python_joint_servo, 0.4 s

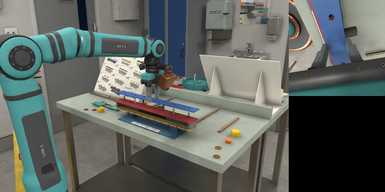R joints 19 -10 108 0 82 86, 525 -161 127, 0 0 -100, 97 -26 0, 43. Base. Camera -461 -635 477, 85 44 -30, 46 -89 -3
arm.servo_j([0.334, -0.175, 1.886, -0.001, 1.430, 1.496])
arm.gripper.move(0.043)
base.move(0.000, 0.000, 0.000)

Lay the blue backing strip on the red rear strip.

arm.servo_j([0.331, -0.181, 1.903, 0.001, 1.423, 1.499])
arm.gripper.move(0.033)
